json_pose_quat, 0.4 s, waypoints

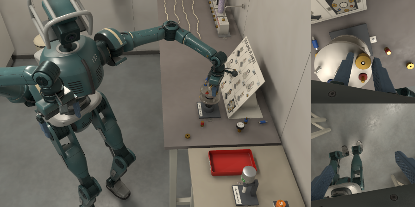R 388 -278 543, 0 0 -100, 0 -100 0, 110. L 451 539 179, 1 0 -100, 31 -95 0, 33. Base. Camera 1142 -597 1337, -51 51 -69, 73 69 -3
{"right": {"position": [0.388, -0.278, 0.543], "rotation": [0.000, -1.000, 0.000, 0.000], "gripper": 0.110}, "left": {"position": [0.451, 0.539, 0.179], "rotation": [0.001, -0.988, -0.155, -0.003], "gripper": 0.033}, "base": [0.000, 0.000, 0.000]}

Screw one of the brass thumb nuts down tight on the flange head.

{"left": {"position": [0.451, 0.538, 0.178], "rotation": [0.001, -0.818, -0.575, -0.004]}}
